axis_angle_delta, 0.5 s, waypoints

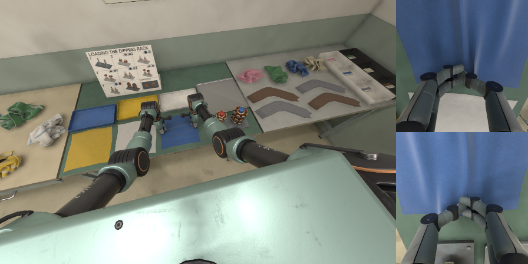R 581 -97 15, 0 7 -100, 100 0 0, 0, tips 0 -1 140, 12 4 144, -12 5 143. L 583 103 14, 0 -7 -100, -100 0 0, 0, tips 0 0 140, 12 -4 143, -12 -4 143. Base. Camera 119 -15 769, 47 -11 -88, -23 -97 0

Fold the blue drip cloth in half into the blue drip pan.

right position: 0.2 0.0 1.4; thumb: 0.0 -0.1 0.6; index: 0.0 -0.3 0.3; middle: 0.0 -0.2 0.3
left position: 0.2 0.0 1.4; rotation: 0.46 -0.69 0.56 0.3; thumb: 0.0 0.1 0.6; index: 0.0 0.4 0.3; middle: 0.0 0.3 0.3
base: -0.1 0.0 0.0
